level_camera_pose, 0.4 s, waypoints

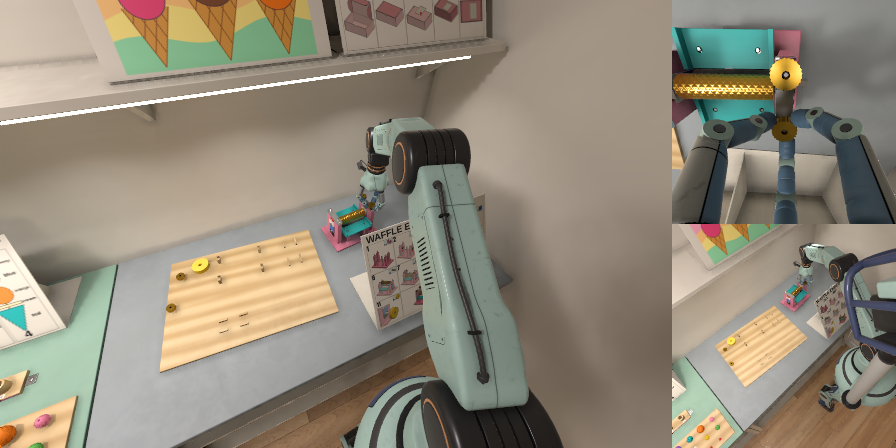R 129 615 683, 1 100 0, 100 -1 0, 20, tips 0 -18 146, 17 7 146, -14 12 146. Base. Camera 754, 0 72 69, 100 0 0
R532654421501600500600499500020t500500500i500500500m500500500 B500500500

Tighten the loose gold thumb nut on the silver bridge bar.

R532654420500600500596500472005t500516492i477495488m515482488
